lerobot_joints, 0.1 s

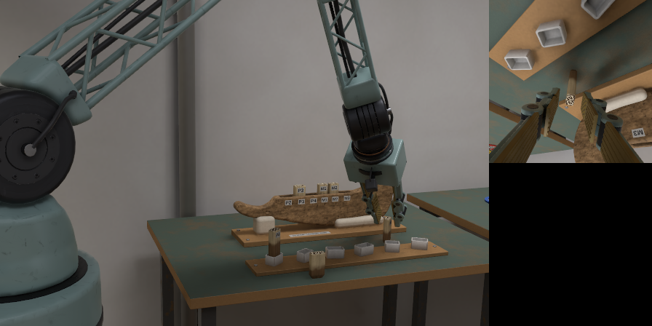R joints -26 51 103 -45 -16 29, 878 488 73, 44 43 -79, -70 71 0, 40. Torso joints 147. Base. Camera 88 -853 516, 29 93 -20, 96 -30 1
{"j1.pos": -26.1, "j2.pos": 51.5, "j3.pos": 103.2, "j4.pos": -45.1, "j5.pos": -15.8, "j6.pos": 29.3, "grip.pos": 23, "t1.pos": 147.4, "forward.pos": 0.0, "left.pos": 0.0, "turn_left.pos": 0.0}

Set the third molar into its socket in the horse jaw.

{"j1.pos": -26.1, "j2.pos": 51.5, "j3.pos": 103.2, "j4.pos": -45.3, "j5.pos": -15.8, "j6.pos": 29.4, "grip.pos": 0, "t1.pos": 147.3, "forward.pos": -0.1, "left.pos": 0.0, "turn_left.pos": 0.0}
